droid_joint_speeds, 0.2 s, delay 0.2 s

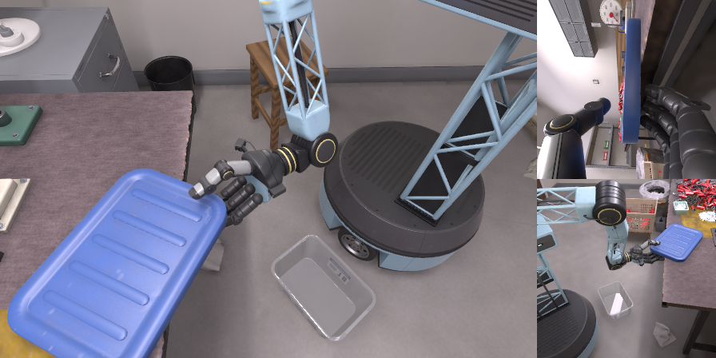R joints -56 85 22 105 -17 -93 157, 229 752 698, 24 97 1, 0 1 -100, 53, tips 0 -39 176, 30 36 178, 0 37 178, -30 36 179. Torso joints 484. Camera -75 924 1220, 38 -46 -80, -75 -66 2

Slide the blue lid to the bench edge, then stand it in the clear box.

[0.01, 0.00, 0.00, 0.00, -0.01, 0.00, 0.00, 0.66, 0.000, 0.000, 0.000, 0.000, 0.000, 0.000, 0.000, 0.000, 0.000, 0.000, 0.000, 0.000, 0.000]
